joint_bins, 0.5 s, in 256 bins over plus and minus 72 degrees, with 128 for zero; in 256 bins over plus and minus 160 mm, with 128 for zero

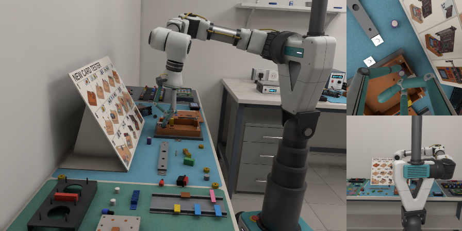R joints 106 25 -103 93 -90 82 -41, 560 -24 45, 15 -7 -99, 30 -95 12, 34, tips 0 -14 200, -36 -21 140, -13 7 201. Torso joints 291. Base. Camera 739 961 398, -21 -93 -31, -98 20 6

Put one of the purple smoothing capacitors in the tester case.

127 127 127 127 128 128 128 28 128 128 128 128 128 128 128 128 128 128 128 128 128
